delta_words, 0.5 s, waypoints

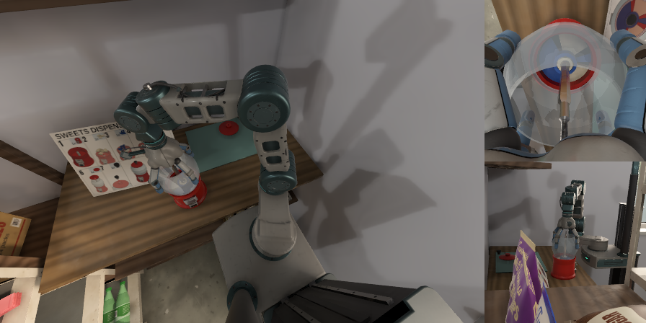R -241 507 301, 0 100 0, 47 0 88, 149, tips 0 -83 158, 84 0 158, 0 85 158, -85 0 158. Base. Camera 706, 0 83 56, 100 0 0

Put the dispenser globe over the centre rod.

R down 8 tipaway 0 open 3t500498500i502500500m500502500r498500500 B500500500
